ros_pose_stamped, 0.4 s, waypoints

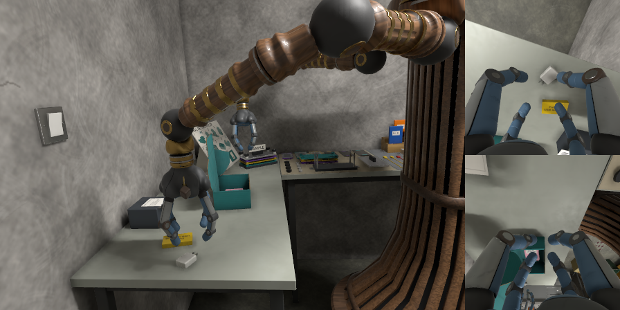R 654 -232 975, -3 26 -97, -75 64 19, 39, tips 0 -29 179, 29 0 179, 0 29 179, -30 0 179. L 756 444 886, 0 -1 -100, 46 89 -1, 86, tips 0 53 179, 53 0 179, 0 -53 179, -53 0 179. Base. Camera 531 1135 1236, 13 -97 -21, -99 -12 -8
right_pose: {position: {x: 0.6541, y: -0.2324, z: 0.9745}, orientation: {x: -0.408, y: 0.904, z: 0.124, w: 0.042}}
right_gripper: {position: 0.0392}
right_thumb: {thumb_x: 0.0000, thumb_y: -0.0295, thumb_z: 0.1788}
right_index: {index_x: 0.0293, index_y: -0.0001, index_z: 0.1785}
right_middle: {middle_x: 0.0003, middle_y: 0.0294, middle_z: 0.1791}
right_ring: {ring_x: -0.0297, ring_y: -0.0003, ring_z: 0.1788}
left_pose: {position: {x: 0.7561, y: 0.4439, z: 0.8862}, orientation: {x: -0.237, y: -0.972, z: 0.005, w: 0.000}}
left_gripper: {position: 0.0858}
left_thumb: {thumb_x: 0.0000, thumb_y: 0.0529, thumb_z: 0.1787}
left_index: {index_x: 0.0532, index_y: 0.0000, index_z: 0.1789}
left_middle: {middle_x: 0.0002, middle_y: -0.0526, middle_z: 0.1788}
left_ring: {ring_x: -0.0529, ring_y: 0.0001, ring_z: 0.1790}
base: {forward: 0.0000, left: 0.0000, turn_left: 0.000}

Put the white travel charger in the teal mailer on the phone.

right_pose: {position: {x: 0.6546, y: -0.2321, z: 0.9747}, orientation: {x: -0.408, y: 0.904, z: 0.125, w: 0.042}}
right_gripper: {position: 0.0390}
right_thumb: {thumb_x: 0.0000, thumb_y: -0.0296, thumb_z: 0.1788}
right_index: {index_x: 0.0294, index_y: -0.0001, index_z: 0.1785}
right_middle: {middle_x: 0.0011, middle_y: 0.0299, middle_z: 0.1791}
right_ring: {ring_x: -0.0297, ring_y: -0.0008, ring_z: 0.1788}
left_pose: {position: {x: 0.7680, y: 0.4614, z: 0.8822}, orientation: {x: -0.236, y: -0.972, z: 0.000, w: -0.004}}
left_gripper: {position: 0.0860}
left_thumb: {thumb_x: 0.0000, thumb_y: 0.0528, thumb_z: 0.1787}
left_index: {index_x: 0.0525, index_y: 0.0000, index_z: 0.1790}
left_middle: {middle_x: 0.0002, middle_y: -0.0523, middle_z: 0.1787}
left_ring: {ring_x: -0.0526, ring_y: 0.0000, ring_z: 0.1788}
base: {forward: 0.0005, left: -0.0005, turn_left: 0.000}
